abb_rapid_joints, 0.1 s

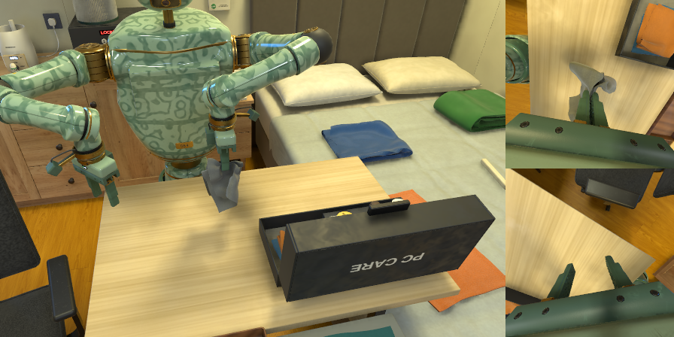R joints 106 46 -94 103 -118 106 -110, 501 -212 181, -1 3 -100, -73 -69 -2, 57. L joints 122 28 -109 109 -102 90 -41, 457 98 199, 1 0 -100, 100 0 1, 4. Torso joints 272. Base. Camera 1301 -11 811, -79 17 -59, 21 98 0
T_ROB_R: MoveAbsJ [105.8,45.9,-94.0,103.0,-118.5,106.4,-110.1], vmax, fine, tool0;
T_ROB_R: g_MoveTo 56.8;
T_ROB_L: MoveAbsJ [122.1,28.0,-109.3,108.6,-101.5,90.3,-41.3], vmax, fine, tool0;
T_ROB_L: g_MoveTo 3.7;
Set_torso [272.0];
Set_base [0.0,0.0,0.0];

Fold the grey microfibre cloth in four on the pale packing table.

T_ROB_R: MoveAbsJ [104.3,45.7,-91.0,100.8,-114.6,106.0,-108.0], vmax, fine, tool0;
T_ROB_R: g_MoveTo 52.7;
T_ROB_L: MoveAbsJ [123.0,28.4,-108.8,107.9,-100.9,91.7,-38.2], vmax, fine, tool0;
T_ROB_L: g_MoveTo 0.0;
